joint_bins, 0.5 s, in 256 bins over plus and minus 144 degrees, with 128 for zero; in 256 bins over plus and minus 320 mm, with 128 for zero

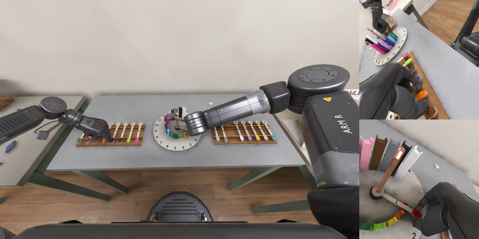R joints 98 22 -118 117 50 -84 125, 429 -78 880, 0 0 -100, 93 -36 0, 2, tips 15 34 124, 16 59 125, 7 44 65, -9 41 58, -20 37 55. L joints 71 75 -84 91 123 -71 -89, 382 370 877, 0 0 -100, 6 100 0, 12, tips 15 -28 124, 15 -65 125, 6 -44 74, -10 -40 66, -21 -39 60. Torso joints 304. Base. Head 0 49. Camera 86 2 1390, 64 0 -77, 0 -100 0

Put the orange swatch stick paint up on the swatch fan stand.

128 128 128 128 128 128 128 14 128 123 129 127 133 129 128 128 128 128 128 128 128 128 128 128 128 128 128 128 128 128 3 128 125 128 128 131 128 128 128 128 128 128 128 128 128 128 128 128 128 128 128 128
